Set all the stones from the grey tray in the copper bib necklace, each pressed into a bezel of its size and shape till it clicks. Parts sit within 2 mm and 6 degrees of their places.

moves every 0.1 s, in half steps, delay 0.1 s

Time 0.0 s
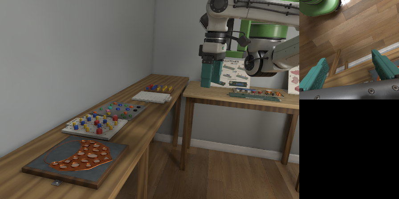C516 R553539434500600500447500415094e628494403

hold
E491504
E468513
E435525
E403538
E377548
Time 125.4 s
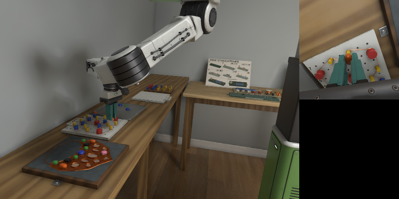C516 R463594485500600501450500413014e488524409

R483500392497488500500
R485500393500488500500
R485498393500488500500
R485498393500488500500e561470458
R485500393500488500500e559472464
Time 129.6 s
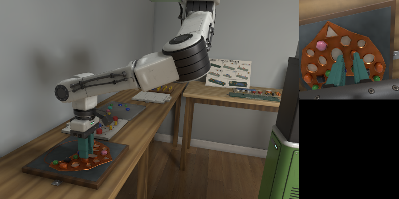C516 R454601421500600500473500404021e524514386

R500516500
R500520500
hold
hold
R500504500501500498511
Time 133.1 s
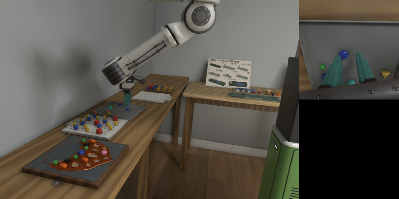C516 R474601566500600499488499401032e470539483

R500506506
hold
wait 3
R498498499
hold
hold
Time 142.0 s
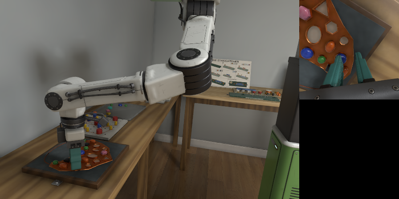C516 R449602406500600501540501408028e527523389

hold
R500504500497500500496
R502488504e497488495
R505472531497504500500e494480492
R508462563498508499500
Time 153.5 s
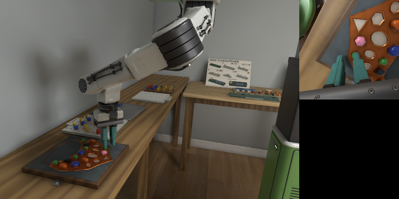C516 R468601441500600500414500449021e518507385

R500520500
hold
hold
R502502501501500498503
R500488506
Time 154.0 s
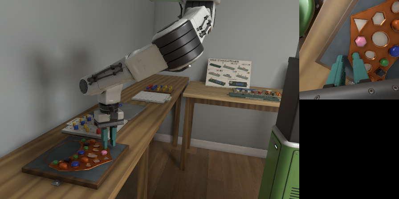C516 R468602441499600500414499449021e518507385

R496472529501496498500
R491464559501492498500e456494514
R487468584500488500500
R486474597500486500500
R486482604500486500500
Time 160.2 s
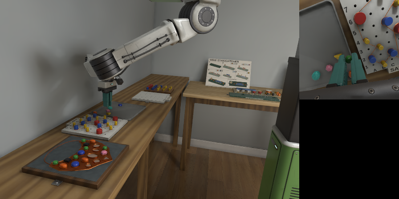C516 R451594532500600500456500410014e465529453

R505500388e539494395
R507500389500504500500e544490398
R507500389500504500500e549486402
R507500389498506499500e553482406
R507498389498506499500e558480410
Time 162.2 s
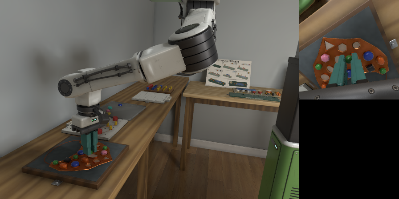C516 R457597416500600500441500419014e527509384

R501510474
hold
hold
hold
R500508500
R500518500
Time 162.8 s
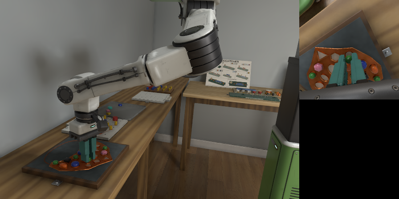C516 R458599411500600500441500419014e529510383

R502522501
R502518501
hold
hold
R500500500
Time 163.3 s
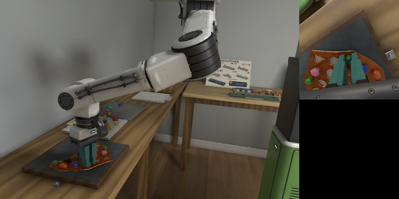C516 R458603411500600500441500419014e529512384

hold
R500500500500500500510
R502498501500500500507
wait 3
R500500500
R500498500
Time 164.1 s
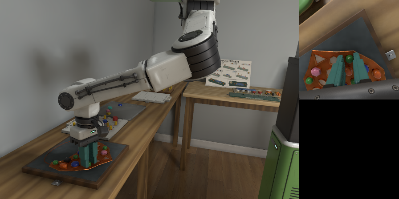C516 R458603411500600500441500419021e529512384

R500490500
R502484501
R508486512
R514494520
R512504516
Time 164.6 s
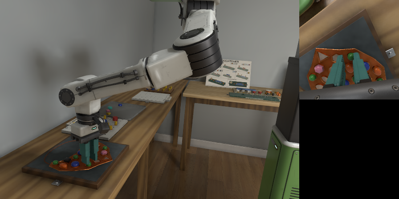C516 R459601413500600500441500420021e530511384

R506514505
R502516501
R500518500
hold
hold
R502502501500500500508
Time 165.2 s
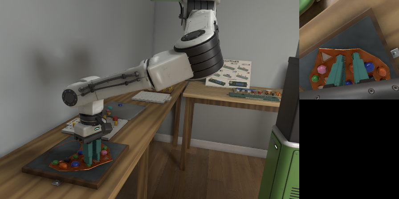C516 R460602414500600500441500419021e530512384

R500486506
R498470533501494498500e486486498
R496462563501488498500e472488502
R493468590500482500500e459496507
R494474604500480500500
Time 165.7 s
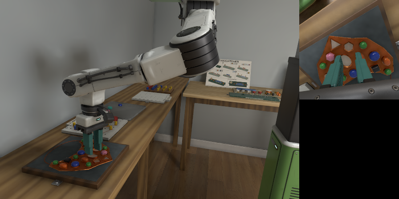C516 R459596423500600500446500416029e528510384

R492484612500480500500
R492494615500480500500
R492498615500478500500
R493498614501478498500
R493500614501480498500e427536550
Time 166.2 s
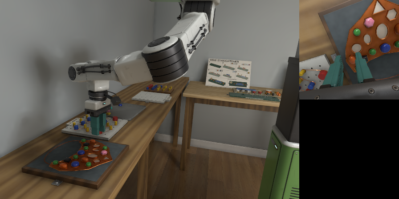C516 R457593453500600500463500407029e512516391

R493500614500480500500e426534557
R492500615502478501500e428536564
R493500614502478501500
R492500612500480500500
R492500612500480500500
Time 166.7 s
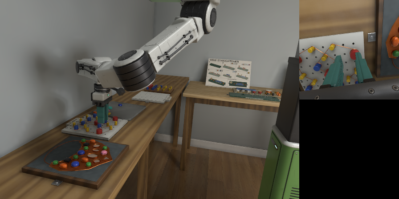C516 R455594483500600500481500402029e493526407

R492500612500480500500
R493500614500478500500e442524593
R493500614500478500500e447518597
R493500614502480501500e454516601
R493506614502480501500e461516602
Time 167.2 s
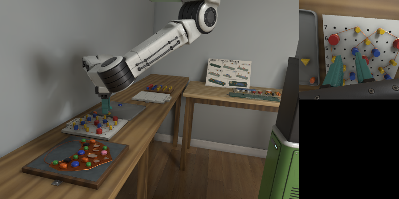C516 R453594513501600500501500400029e477534431

R493514611500480503500
R494526601500480503500
R493534587502482501500
R493536566502486501500
R496528544502490501500
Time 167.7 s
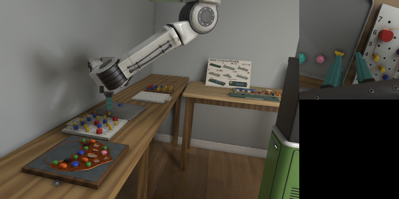C516 R451600540500600500518500402029e470538457

R497516521
hold
R499500502
hold
R500502500
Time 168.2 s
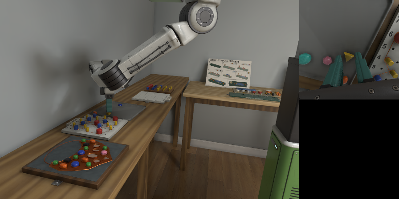C516 R451603544500600500522500402029e470540463

R498512499e500498500
R498524499e502502501
R500524500
R501518498
R500508500
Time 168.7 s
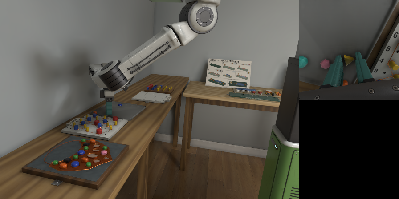C516 R451607544500600500521500402029e470541464

R500504500
hold
hold
R500498500500500500471
hold
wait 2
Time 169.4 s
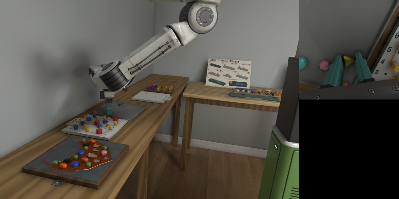C516 R451608544500600500521500402029e471541464

hold
hold
R500498500
R500484500
R501468496
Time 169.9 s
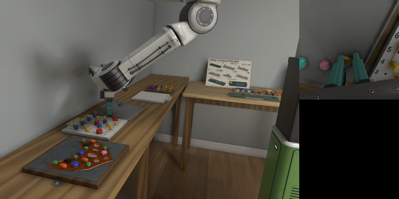C516 R451608544500600500521500402019e471541464

R505456473500506500500
R509452447498516499500
R512454423498522499500e502480422
R514460408498524499500e511480409
R516472397498524499500e522482399
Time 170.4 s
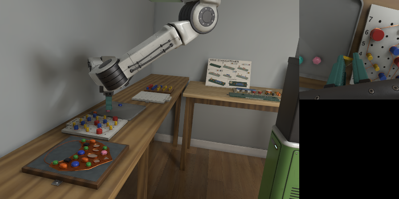C516 R453596532499600500510500400019e470538453

R517486393498524499500e532484397
R517496393500524500500e539482398
R517498393501524498500e546480402
R517500390498524499500e550476403
R517500393498526499500e554472409
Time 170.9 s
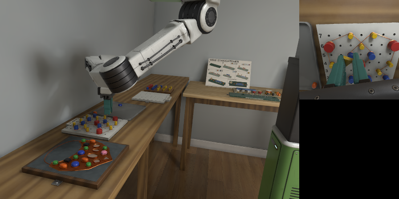C516 R457593503500600501488501401019e479533426

R517500393498526499500e558466413
R517498393500524500500e564462415
R517500393500524500500
R517500393498524499500
R517498393498524499500
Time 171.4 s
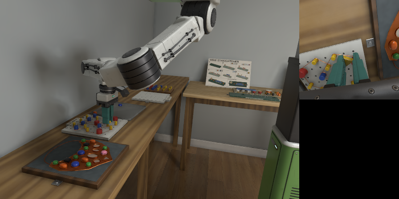C516 R461594475500600500465500406019e496524403

R517498393500524500500
R516500391500524500500
R517500393500524500500e571448456
R516502394498526499500e570450460
R516506394500524500500e569460470
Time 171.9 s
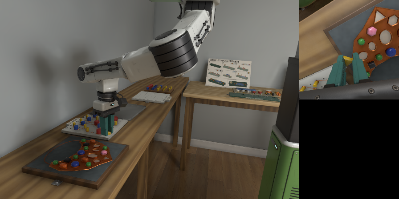C516 R466594446500600500445500416019e516512387

R515516401500522500500
R514520411500522500500
R511520433500518500500
R507516453499512502500
R504510474
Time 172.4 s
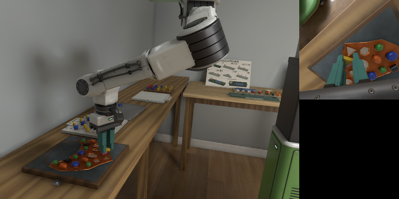C516 R469598424500600500431500428019e532505382

R502504491498502499500
R500500500
R499498502500500500500
hold
hold
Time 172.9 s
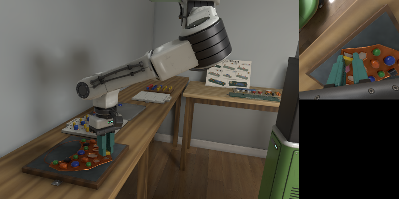C516 R470599421500600500429500429019e533505382

R500510500
R502520501
R502522501
R499516502
R500508500
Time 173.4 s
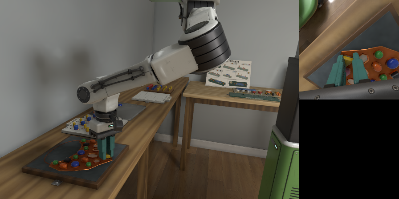C516 R470602421500600500429500429019e533507382

hold
R502500501
hold
R500500500500500500510
R500500500500500500506
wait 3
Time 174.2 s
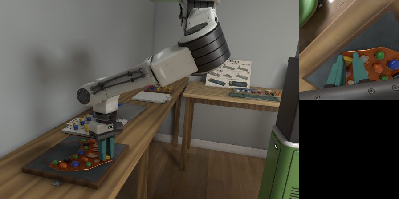C516 R470603422500600500429500429020e533508382

hold
R500498500
R502490501
R503482505
R512484516
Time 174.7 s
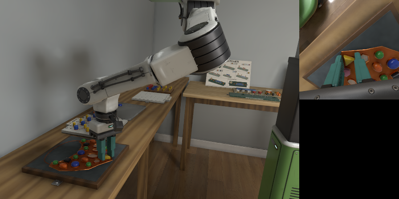C516 R470602422500600500429500429026e533508382

R519494527
R516506522
R508514509
R502516501
R500518500
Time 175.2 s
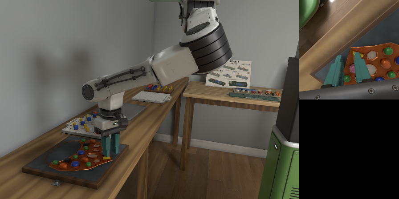C516 R473602426500600500429499429026e533508382

hold
hold
R502502501
R500486506e494488498
R495472530501494498500e482490500
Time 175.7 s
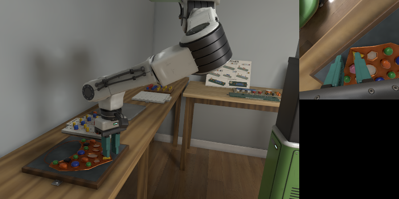C516 R473602426500600499429499429026e533508382

R487464558501488498500e463498505
R483468583501482498500e450514512
R482474596500480500500e433524521
R481484603500480500500e425536530
R479492606500480500500e420542539
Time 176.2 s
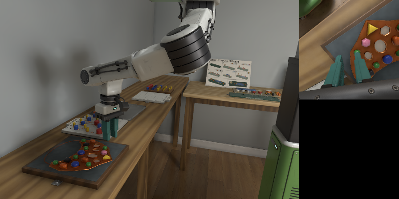C516 R469594445500600500440500420026e523509385

R479496606500480500500e419546546
R479500606500480500500e418544553
R480500605502480501500e422542559
R480500605502478501500
R480500605500478500500
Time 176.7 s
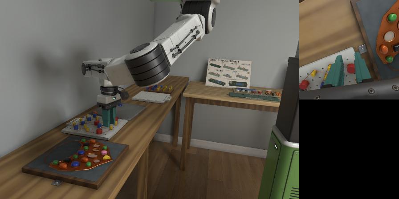C516 R463594473500600500456500410026e501521398

R479500606500480500500
R479500606500480500500
R480500605500480500500
R480500605502480501500e442522590
R480498605502480501500
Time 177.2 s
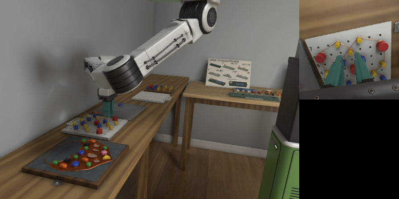C516 R458594501501600500474500404026e483531420

R479498606502480501500
R479500606500480500500
R480500605500480500500
R480502605502480501500e467500599
R480508605500480503500
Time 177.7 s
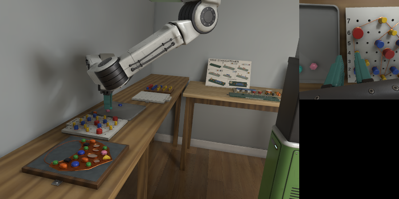C516 R452594529501600500492500400026e471536446

R480514602500480503500
R482526593502482501500
R483534580502484501500
R486534562502486501500
R490526542502490501500
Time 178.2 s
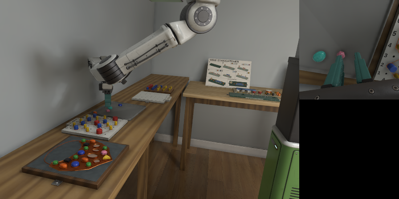C516 R448600554501600499509499400026e467536472

R494514519e498496520
R496504505
hold
R500500500
R500502500
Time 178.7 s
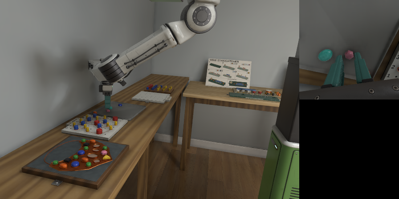C516 R447603557500600500512500401026e467536478

R500514500
R498524499
R500526500
R498518499
R500510500
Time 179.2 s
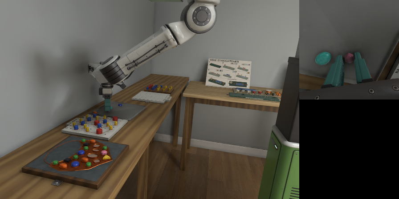C516 R446607557500600500512500401026e468538478

hold
hold
hold
R501498498500500500474
hold
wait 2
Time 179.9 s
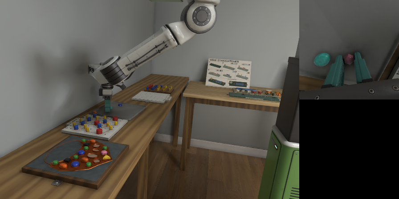C516 R446608557500600500512500401026e468538478

hold
hold
R500492500
R500476500
R502460486
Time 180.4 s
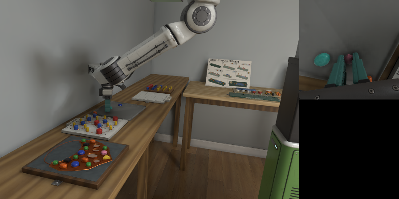C516 R447608557500600500512500401018e468538478

R504452459500498500500
R507452432e494492428
R510456410498498499500e500494409
R513466397498496499500e512500401
R514480390e524506396
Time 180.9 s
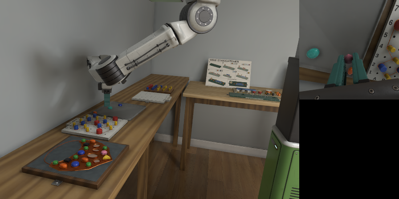C516 R447597547499600500513500401018e467536464

R513492389498496499500e533506396
R514498387e542506398
R514500387498498499500e547502398
R514500387500496500500e552498402
R513500389e558494404
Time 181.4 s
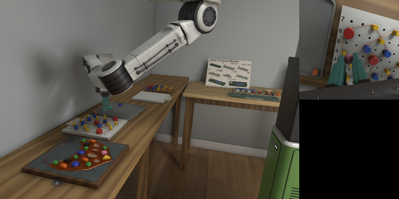C516 R451593515500600500516500401018e477538436

R514500387498496499500e561490410
R514500387e565486414
R514500387498498499500e570484418
R513500389500496500500e573480423
R513500389e575476427
